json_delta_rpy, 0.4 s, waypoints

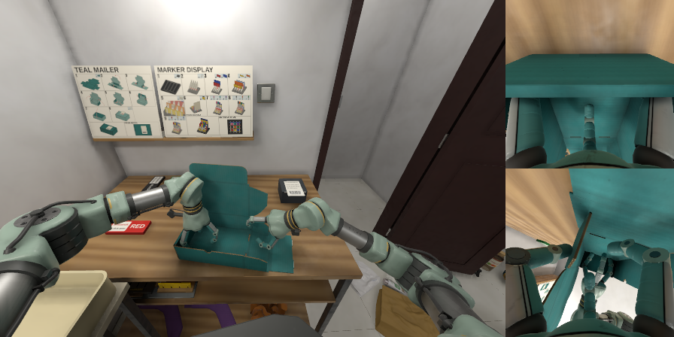R 524 -119 51, 43 64 -64, -78 62 9, 54, tips 0 -35 136, 32 18 139, -29 17 134. L 554 82 17, -1 -1 -100, 99 17 -1, 72, tips 0 44 146, 38 -23 146, -38 -23 146. Base. Head -12 30. Camera 111 -21 562, 84 -18 -51, -21 -98 0

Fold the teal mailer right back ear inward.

{"right": {"position": {"x": -18.5, "y": 55.7, "z": 6.6}, "rotation": {"roll": 5.5, "pitch": 10.8, "yaw": -5.0}, "grip": 0.04, "thumb": {"thumb_x": 0.0, "thumb_y": 20.0, "thumb_z": -3.2}, "index": {"index_x": -26.5, "index_y": -14.9, "index_z": -6.8}, "middle": {"middle_x": 22.9, "middle_y": -12.9, "middle_z": -10.0}}, "left": {"position": {"x": 0.0, "y": 2.3, "z": -11.9}, "rotation": {"roll": -0.7, "pitch": 0.3, "yaw": -0.1}, "thumb": {"thumb_x": 0.0, "thumb_y": 0.7, "thumb_z": 0.3}, "index": {"index_x": 1.0, "index_y": 1.9, "index_z": 2.0}, "middle": {"middle_x": 0.2, "middle_y": 0.3, "middle_z": 0.4}}, "base": {"forward": 0.3, "left": 0.1, "turn_left": 0.0}}
